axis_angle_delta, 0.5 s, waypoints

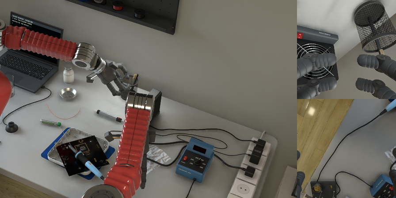R 541 63 236, 0 0 -100, 0 100 0, 126, tips 18 -74 147, 18 74 147, -18 74 147, -18 -74 147. L 573 577 120, 70 13 -70, 2 98 20, 25, tips 18 20 130, 18 -21 131, -18 -20 131, -18 21 130. Camera 360 -904 1351, 15 74 -65, 99 -13 9

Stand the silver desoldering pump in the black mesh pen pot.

right position: 0.0 0.0 0.0
left position: -1.5 -5.7 -3.1; rotation: 0.02 0.85 -0.53 34.2; gripper: 2.5; thumb: 0.0 0.0 0.0; index: 0.0 0.0 0.0; middle: 0.0 0.0 0.0; ring: 0.0 0.0 0.0
